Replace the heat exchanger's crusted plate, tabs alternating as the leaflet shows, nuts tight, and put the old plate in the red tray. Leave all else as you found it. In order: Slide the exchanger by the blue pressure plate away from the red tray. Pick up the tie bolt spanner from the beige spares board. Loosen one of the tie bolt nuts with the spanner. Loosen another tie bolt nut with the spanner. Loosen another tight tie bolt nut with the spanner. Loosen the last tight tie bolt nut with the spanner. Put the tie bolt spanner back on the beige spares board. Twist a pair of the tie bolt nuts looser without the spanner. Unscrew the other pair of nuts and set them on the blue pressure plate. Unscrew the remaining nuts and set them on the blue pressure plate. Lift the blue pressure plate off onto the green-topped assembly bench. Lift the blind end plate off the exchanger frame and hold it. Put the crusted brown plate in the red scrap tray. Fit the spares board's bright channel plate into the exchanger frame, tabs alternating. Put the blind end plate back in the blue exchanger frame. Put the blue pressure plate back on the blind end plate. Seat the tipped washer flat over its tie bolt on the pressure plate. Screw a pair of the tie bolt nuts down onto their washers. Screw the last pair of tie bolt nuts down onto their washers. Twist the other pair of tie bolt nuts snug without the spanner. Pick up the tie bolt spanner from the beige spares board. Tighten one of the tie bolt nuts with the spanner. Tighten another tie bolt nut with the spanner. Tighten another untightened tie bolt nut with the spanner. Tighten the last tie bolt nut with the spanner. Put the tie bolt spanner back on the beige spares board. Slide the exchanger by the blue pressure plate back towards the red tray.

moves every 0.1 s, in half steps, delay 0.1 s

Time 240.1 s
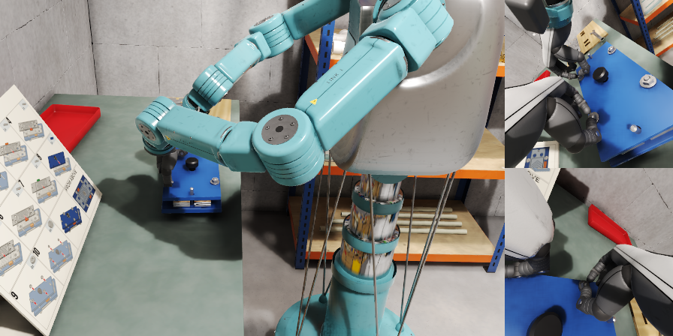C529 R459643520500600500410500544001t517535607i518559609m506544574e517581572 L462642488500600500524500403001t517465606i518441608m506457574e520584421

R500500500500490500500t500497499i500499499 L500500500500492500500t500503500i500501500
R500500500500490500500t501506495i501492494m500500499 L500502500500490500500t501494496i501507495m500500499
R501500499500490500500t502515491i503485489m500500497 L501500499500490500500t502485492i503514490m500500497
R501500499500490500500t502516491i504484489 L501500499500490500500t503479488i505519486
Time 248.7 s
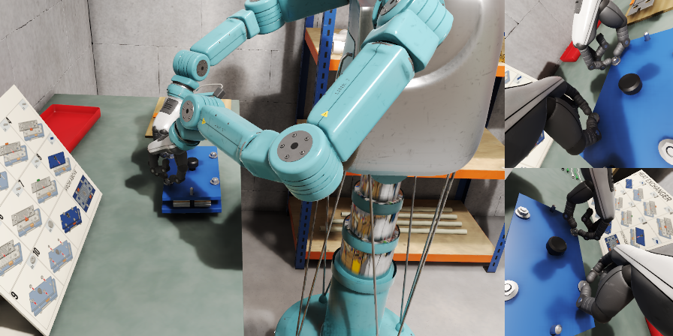C529 R458642519500600500455500411001t518535606i518557609m506544564e513572591 L462642488500600500592500460001t518466607i518443609m507456564e528592420

R501502499501438501500 L503502497500438500500
R501502499501448501500 L503502497500448500500
R500502500500454500500 L503502497500454500500e497518533
R500502500500456500500 L503502500500458500500
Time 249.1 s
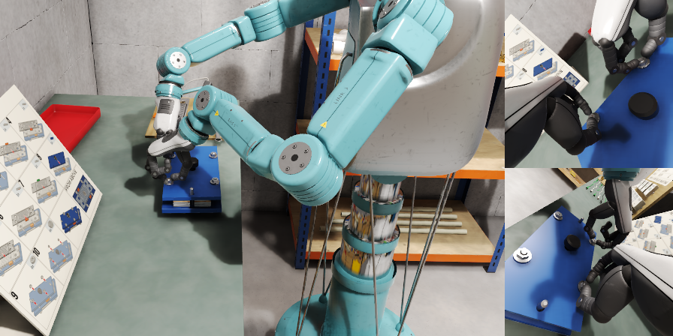C529 R458642519500600500494500400001t518535606i518557609m506545563e513574578 L462642488500600500600500500002t518466607i518443609m507455563e528597427

R501502501500464500500 L503502500500466500500
R503502500501480501500 L503502500500480500500
hold
R501502501
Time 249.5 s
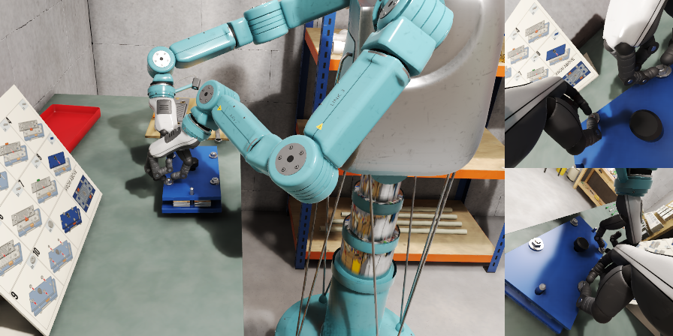C529 R459642519500600500514500401001t518535606i518557609m506545563e513571567 L462642488499600500598501521002t518466607i518443609m507455563e528599431

hold
R501502501500500500500t502519489i504481486 Lt501481488i504519486
Rt501508496i502491495 Lt501491496i502509495
Rt500499500i500501500 Lt500501500i500500501
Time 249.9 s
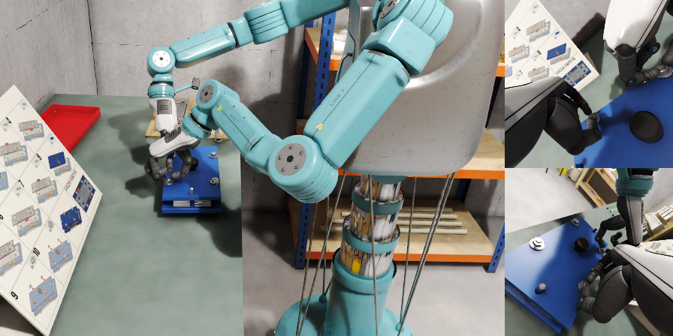C529 R459642519500600500515500401001t518535606i519558609m506545563e513571567 L462642488499600500598501521002t518466607i519443609m507455563e528599431

Li499499500
Rt500498500i499502500 Lt500503500i499498500
Rt500497500i499503500 Lt500503500i499497500
Rt500495500i499506500m500500501 Lt500505500i500495500m500500501
